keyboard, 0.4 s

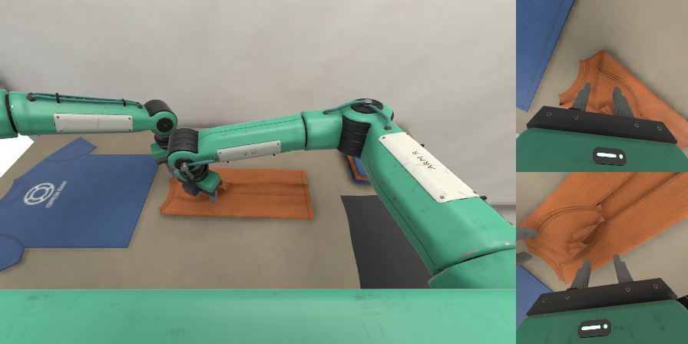R -152 529 323, 0 100 6, 90 2 -43, 43. L -255 546 431, 0 100 -5, 90 2 44, 43. Base. Head 0 52. Camera 1408, 0 79 61, 100 0 0

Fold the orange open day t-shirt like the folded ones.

R> a51 f11 s4 i1 q13 L> d4 f13 w17 e13 l1
